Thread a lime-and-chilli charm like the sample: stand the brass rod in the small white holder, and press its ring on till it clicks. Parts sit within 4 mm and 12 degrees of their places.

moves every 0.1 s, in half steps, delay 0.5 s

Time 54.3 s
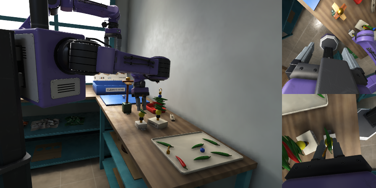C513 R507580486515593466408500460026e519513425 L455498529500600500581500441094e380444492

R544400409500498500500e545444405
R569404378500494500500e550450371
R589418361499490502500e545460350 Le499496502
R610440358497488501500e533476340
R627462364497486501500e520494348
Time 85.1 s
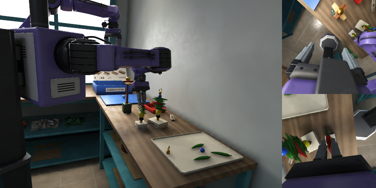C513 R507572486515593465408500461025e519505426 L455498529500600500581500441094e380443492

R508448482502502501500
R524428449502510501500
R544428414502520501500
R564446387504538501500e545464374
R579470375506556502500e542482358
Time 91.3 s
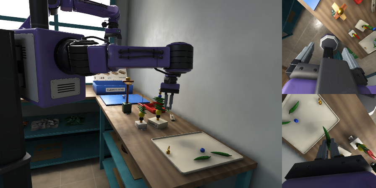C513 R534564465500598481400500501014e529501391 L455498529500600500581500441094e380444492

R436462584e471482585
R459476553e479488554
R480486529e488494528
Re495494509
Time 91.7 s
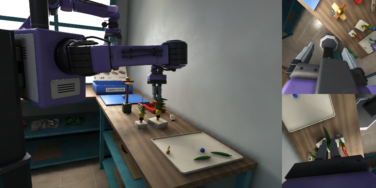C513 R520556481506598482406500465014e527498405 L455498529500600500581500441094e380444491

R499498502
hold
hold
R487500495
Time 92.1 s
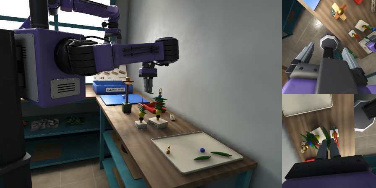C513 R513552489508598482408500461014e523495416 L455498529500600500581500441094e380444491

R476502490
R465504486
R463504485
R470506488
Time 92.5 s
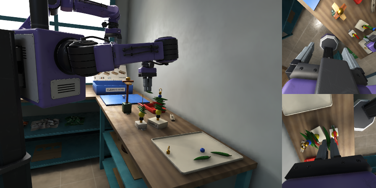C513 R513552489507598482408500461014e523495416 L455498529500600500581500441094e380444492

R481506494
R491508497
R496508499
R498510499
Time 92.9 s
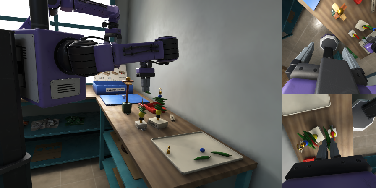C513 R508552487508598482408500461014e523494416 L455498529500600500581500441094e380444492

R500510500
R500512500
R500512500e503514499
hold
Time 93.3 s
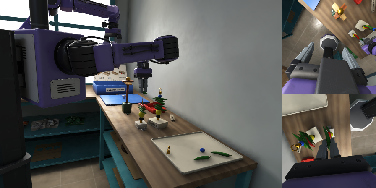C513 R507553487507598482408500461014e523494415 L455498529500600500581500441094e380444492

hold
hold
R500500500
hold
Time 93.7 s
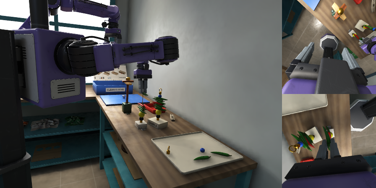C513 R507555487507598482408500461014e523495415 L455498529500600500581500441094e380444492

hold
R500522500
R498546499
R498566499
R500572500
R500560500e503534499
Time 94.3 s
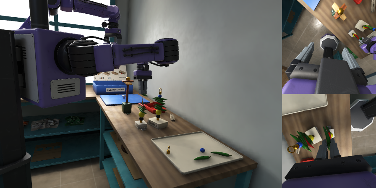C513 R507556487507598482408500461014e524496415 L455498529500600500581500441094e380444491

R500546500
R498528499
R500516500500498500512
hold
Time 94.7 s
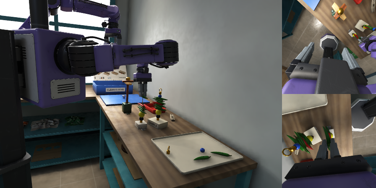C513 R507562487507598482408500461014e524500416 L455498529500600500581500441094e380444491

R501504498
hold
hold
hold
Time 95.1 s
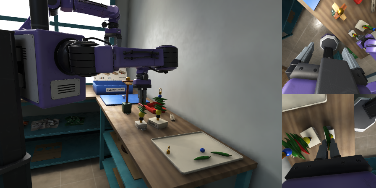C513 R507569487507598482408500461014e524503416 L455498529500600500581500441094e380445491

hold
R503484492
R511470480
R530462449
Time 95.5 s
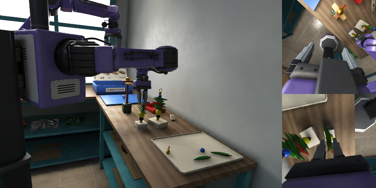C513 R507570487507598482408500460026e524503416 L455498529500600500581500441094e380445491

R552466414500496500500e527490408
R577476385498490499500e530498375
R593486371496480499500e525510365
R605498367493470496500e515512363
R612506371491462495500e505516367
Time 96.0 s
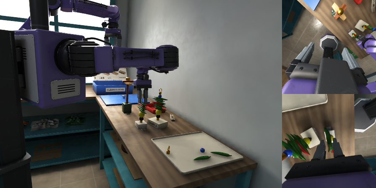C513 R509566483508598482408500460026e525501413 L455498529500600500581500441094e380445491

R618514377489458494500e498520377
R622520383489454494500e490522387
R626526391490454492500e487520396
R631530395491454490500e482516405
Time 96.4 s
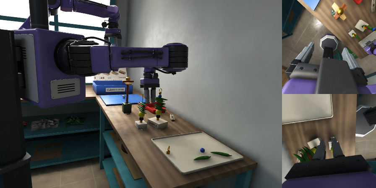C513 R521564467510598482412500453026e529502394 L455498529500600500581500441094e380444492

R633536402491454490500e478514416
R637540407492452491500e476512428
R638546416492452491500e477514444
R641550421493452489500
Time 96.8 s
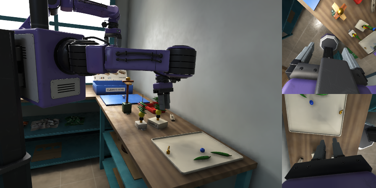C513 R539566449517597481425500434026e529505376 L455498529500600500581500441094e380444492

R645556429495456490500
R647562434495460490500
R648568445497470490500
R643574453498478493500
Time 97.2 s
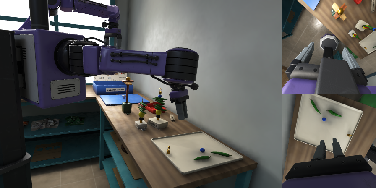C513 R563573434526595483446500416026e526507364 L455498529500600500581500441094e380444491

R619572467500486494500
R590562478
R553544488
hold
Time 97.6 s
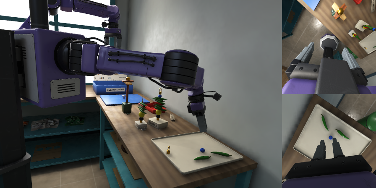C513 R585583424533593486463499407026e525509362 L455498529500600500581500441094e380444491

hold
hold
hold
hold
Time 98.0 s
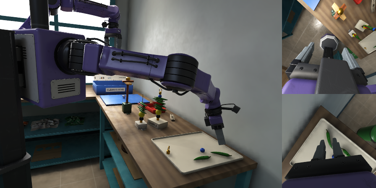C513 R598592420535593487467499405026e527511368 L455498529500600500581500441094e380444491

R499522502
R499542502
R500556500
R499554502
R500542500
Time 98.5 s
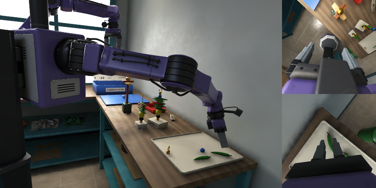C513 R599593420536593488467500405026e527512369 L455498529500600500581500441094e380444491

R500528500
R498516499
hold
hold
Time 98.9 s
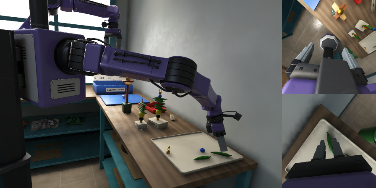C513 R599600420536593488467500405026e527513371 L455498529500600500581500441094e380444491

hold
R500500500500500500484
Re499510497
hold
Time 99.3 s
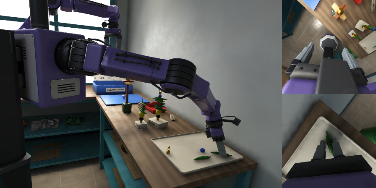C513 R599603420536593488467500405026e528514373 L455498529500600500581500441094e380444491

hold
hold
R500500500500500500495
hold
hold
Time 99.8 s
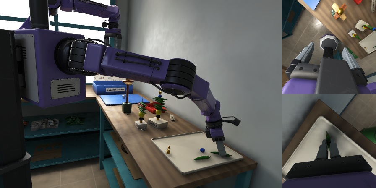C513 R599603421536593488467500405013e527515373 L455498529500600500581500441094e380444492

R496478505
R488456511
R465428528500502500500
R439414549500506500500
R415404570500512500500
